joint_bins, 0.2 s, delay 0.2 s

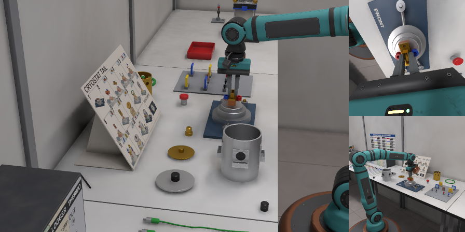R joints 32 -12 114 0 79 79, 453 -245 113, -1 0 -100, 94 -35 -1, 12. Camera 953 1374 827, -16 -89 -44, -99 17 1

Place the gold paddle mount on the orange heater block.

128 128 128 128 128 128 54
